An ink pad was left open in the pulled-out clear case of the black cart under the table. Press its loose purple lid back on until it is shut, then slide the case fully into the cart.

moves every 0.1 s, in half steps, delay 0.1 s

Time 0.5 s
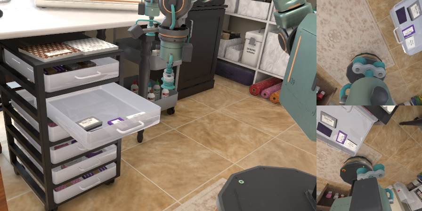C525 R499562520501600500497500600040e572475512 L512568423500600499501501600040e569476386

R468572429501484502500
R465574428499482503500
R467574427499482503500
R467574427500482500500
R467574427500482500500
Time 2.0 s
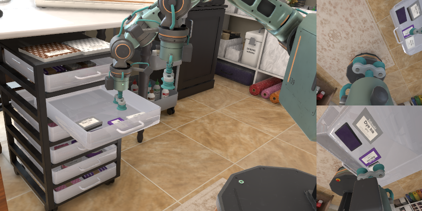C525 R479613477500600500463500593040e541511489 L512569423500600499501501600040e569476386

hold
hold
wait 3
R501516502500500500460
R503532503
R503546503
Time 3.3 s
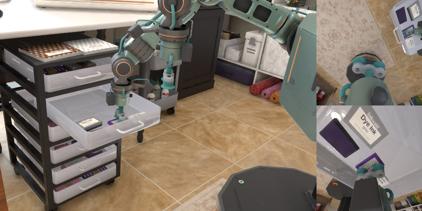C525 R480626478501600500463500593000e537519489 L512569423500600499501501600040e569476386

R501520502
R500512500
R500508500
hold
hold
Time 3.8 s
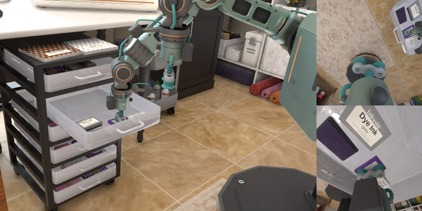C525 R480631478501600500463500593000e536522489 L512568423500600499501501600040e569476386

hold
R497486499500504500500
R496468495500512500500
R489466489500530500500
R482476484500548500500
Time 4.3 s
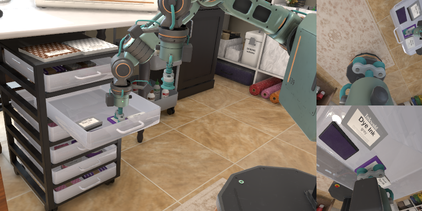C525 R479626478500600500470500595000e536520489 L512569423500600499501501600040e569476386

R476490480500556500500
R475498478498558501500
R477500477498560501500
R477502477500560500500
R478504474500560500500
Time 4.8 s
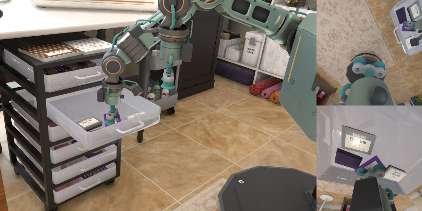C525 R473623472500600500523500597000e535523490 L512568423500600499501501600040e569476386

R478502474499558503500
R480502474498558501500
R480504474500560500500
R479504472500560500500
R481502471500558500500
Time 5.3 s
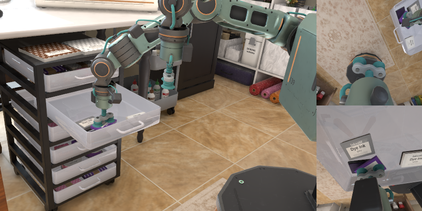C525 R467624465500600500571500570000e533532487 L512569423500600499501501600040e569476386

R485502474500554500500
R486504478500548500500
R488504483501538502500
R493502488501526502500
R498502494500512500500
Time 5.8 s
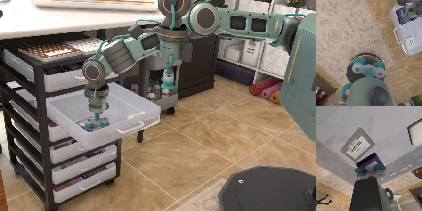C525 R463624459500600500594500533000e533542481 L512569423500600499501501600040e569476386

hold
R500502500500500500500
hold
R498502501
R498510501
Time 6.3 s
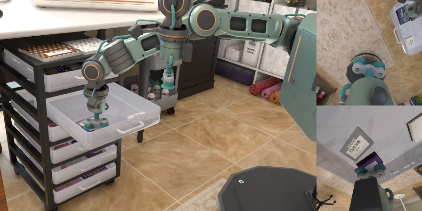C525 R463624459500600500595500530000e533543480 L512569423500600499501501600040e569476386

R500516500
R500518500
R498516501
R498514501
R500514500
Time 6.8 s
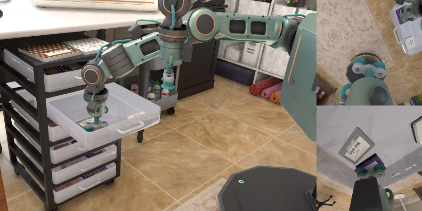C525 R463627459500600500595500530000e533545480 L512569423500600499501501600040e569476386

R500514500
R500514500
R500516500
R500520500
R500522500
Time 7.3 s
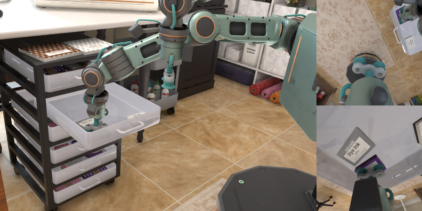C525 R463629459500600500595500530000e533547480 L512568423500600499501501600040e569476386

R500522500
hold
R500522500
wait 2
R500518500498500501530
R500514500
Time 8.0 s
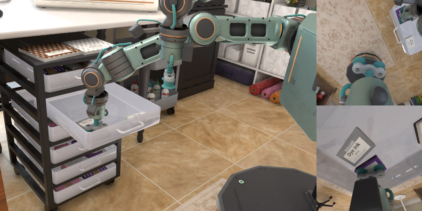C525 R463629459500600500595500530000e533548479 L513568423500600499501501600040e569476386

R500506500
R500496500500498500500
R500470500503496501500
R506444498506496504500
R518424501509492507500
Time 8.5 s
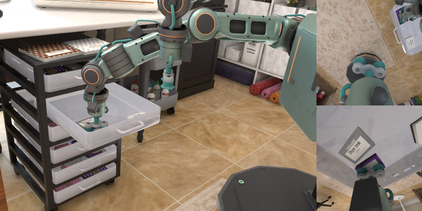C525 R463625459499600502595500532040e533545480 L512569423500600499501501600040e569476386

R536420508512490508500
R565446520517488510500
R591476529520484511500
R601494533520482511500
R604500534522484510500
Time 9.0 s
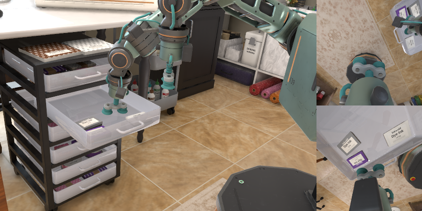C525 R479611463488598515590504543040e539517485 L512569423500600499501501600040e569476386

R604504534523484512500
R602510535523484512500
R596524535523482512500
R585542536524482511500
R555562531525482513500e491532463
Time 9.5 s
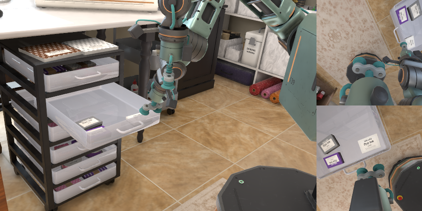C525 R506613472473591531581504558040e547502485 L512568423500600499501501600040e569476386

R524574525525482513500e470566469
R507566517520484511500e468568481
R499546509514488507500e475552493
R499524503509494505500e487528499
R501510502e497506499
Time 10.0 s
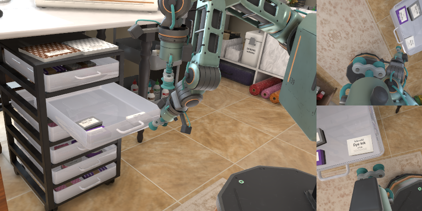C525 R511628477460581542572500570040e541516479 L512568423500600499501501600040e569476386

Re503494501
hold
R498504501
R491502508e494498522
R480502519e486504543
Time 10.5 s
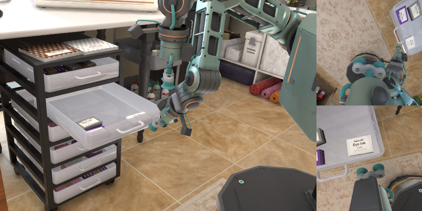C525 R511628478459581542572500570040e540518478 L512569423500600499501501600040e569476386

R468502533e486500549
R458502544
R447502555
R438502563
R435502567
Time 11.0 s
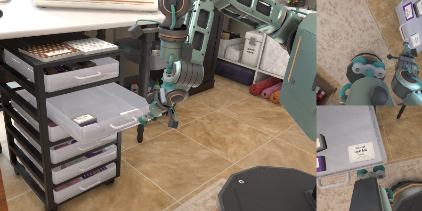C525 R500628489459581542572500570040e537519490 L512568423500600499501501600040e569476386

R437502566
R437500566
R437500566
R437500566
R439502565
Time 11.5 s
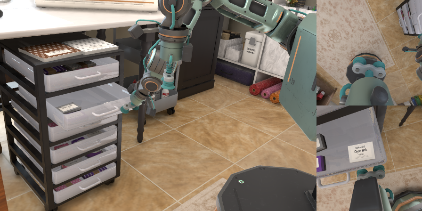C525 R483628507459581542572500570040e535521503 L512569423500600499501501600040e569476386

R442502562
R447500555
R459500541
R473502529
R480502519
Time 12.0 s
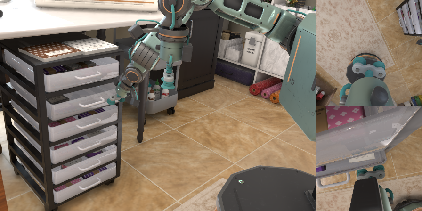C525 R469628521459581542572500570040e534525511 L512569423500600499501501600040e569476386

R485502515
R489502511
R492502508
R495500504
hold
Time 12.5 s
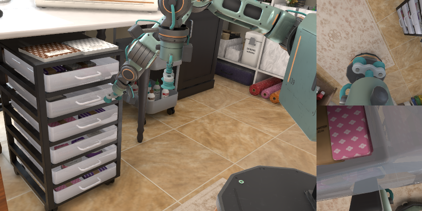C525 R466628524459581542572500570040e533527512 L512569423500600499501501600040e569476386

hold
hold
R515502485
R533498466
R550490448
R557480441
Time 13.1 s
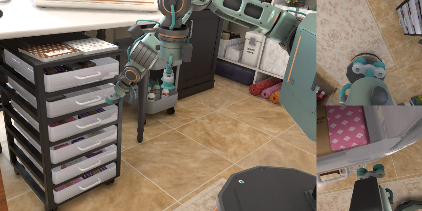C525 R470628521459581542572500570040e534525511 L512569423500600499501501600040e569476386

R556470442
R549466451
R536470463
R524480475
R512490486
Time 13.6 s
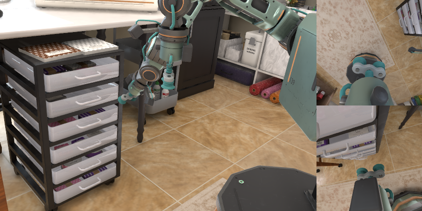C525 R483620507458581542571500570040e537514505 L512569423500600499501501600040e569476386

hold
hold
hold
hold
hold
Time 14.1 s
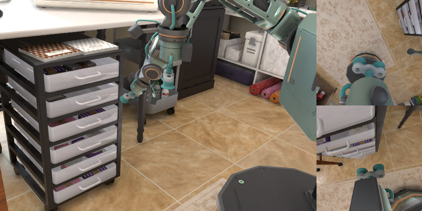C525 R484618505459581542572500570040e538513504 L512569423500600499501501600040e569476386

hold
hold
hold
hold
hold
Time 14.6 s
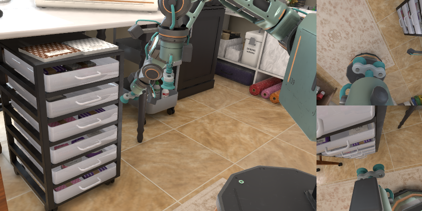C525 R484618505459581542572500570040e538513504 L512569423500600499501501600040e569476386

done
